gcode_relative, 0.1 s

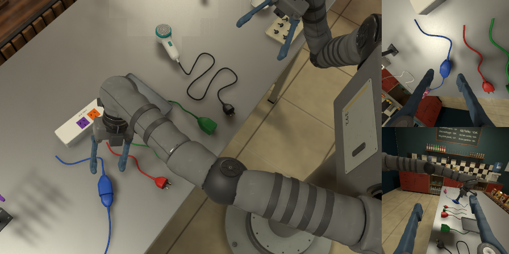R 336 -234 314, 47 88 -11, 86 -42 30, 124. L 707 97 96, 15 45 -88, -90 -32 -31, 62. Camera 480 423 1112, 1 -43 -90, -99 -12 5

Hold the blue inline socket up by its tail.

T2 G91 G1 X1.8 Y2.0 Z-8.1 A0.0 B0.0 C0.0 S53.8
